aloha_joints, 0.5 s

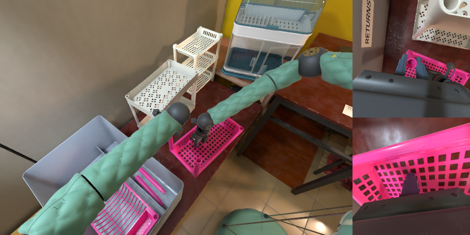R joints 69 18 -113 87 75 -48 63, 670 84 15, -4 24 -97, 20 -95 -24, 0. L joints 73 51 -97 115 -125 76 -88, 706 229 233, 26 10 -96, 35 -94 0, 23. Torso joints 827. Base. Camera 350 377 904, 51 -27 -82, -51 -86 -3
[1.281, 0.885, -1.698, 2.004, -2.187, 1.334, -1.544, 0.21, 1.207, 0.321, -1.975, 1.523, 1.316, -0.838, 1.097, 0.00, 0.827, 0.000, 0.000, 0.000]

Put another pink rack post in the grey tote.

[1.305, 0.894, -1.683, 2.024, -2.159, 1.359, -1.550, 0.00, 1.192, 0.312, -1.981, 1.502, 1.309, -0.827, 1.092, 0.00, 0.826, 0.000, 0.000, 0.000]
